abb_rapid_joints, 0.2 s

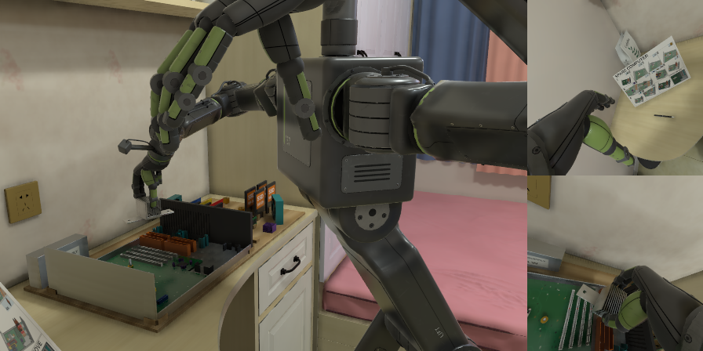R joints 59 78 -76 126 41 -95 115, 379 -410 166, 1 0 -100, 44 -90 0, 50, tips 15 14 124, 23 78 125, 6 79 125, -10 42 56, -22 42 51. L joints 89 104 -40 120 104 -96 21, 283 428 474, 0 -2 -100, -100 0 0, 96, tips 15 12 123, 21 -106 124, 4 -106 125, -13 -107 122, -28 -104 102. Torso joints 458. Base. Camera 356 795 531, -23 -94 -25, -97 24 -1
T_ROB_R: MoveAbsJ [58.7,78.4,-76.3,126.4,40.8,-94.8,114.6], vmax, fine, tool0;
T_ROB_R: g_MoveTo 49.8;
T_ROB_R: Set_thumb [15.1,13.8,124.5];
T_ROB_R: Set_index [23.4,78.5,125.3];
T_ROB_R: Set_middle [6.0,78.7,124.9];
T_ROB_R: Set_ring [-10.1,42.3,55.9];
T_ROB_R: Set_little [-22.1,42.3,50.9];
T_ROB_L: MoveAbsJ [88.8,103.9,-40.4,120.0,104.0,-95.7,21.3], vmax, fine, tool0;
T_ROB_L: g_MoveTo 96.0;
T_ROB_L: Set_thumb [15.1,12.0,123.1];
T_ROB_L: Set_index [21.1,-105.7,124.2];
T_ROB_L: Set_middle [4.0,-106.2,125.3];
T_ROB_L: Set_ring [-12.5,-106.9,121.5];
T_ROB_L: Set_little [-28.1,-104.4,102.2];
Set_torso [457.7];
Set_base [0.0,0.0,0.0];

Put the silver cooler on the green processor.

T_ROB_R: MoveAbsJ [58.2,68.2,-77.2,123.3,36.7,-95.4,111.8], vmax, fine, tool0;
T_ROB_R: g_MoveTo 35.3;
T_ROB_R: Set_thumb [17.5,49.8,114.5];
T_ROB_R: Set_index [21.7,58.7,121.3];
T_ROB_R: Set_middle [5.3,60.2,119.8];
T_ROB_R: Set_ring [-10.2,42.5,55.8];
T_ROB_R: Set_little [-21.6,41.9,51.2];
Set_base [-0.2,0.0,0.0];
